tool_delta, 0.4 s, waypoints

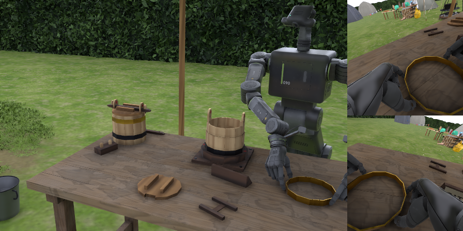R 432 623 1107, 33 91 -26, -61 0 -79, 44, tips 15 6 124, 15 87 125, 6 43 74, -10 41 66, -22 39 60. L 567 622 1004, -34 90 26, 61 0 79, 44, tips 15 -6 125, 15 -88 126, 6 -43 74, -10 -40 66, -22 -39 60. Base. Camera 638, 0 31 95, 100 0 0

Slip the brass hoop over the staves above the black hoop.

R508500503500500500501t500499500i500500500m500500501r500500500l500500499 L508500503500500500493t500492500i500506500m500500499r500500499l501500499 B500500500
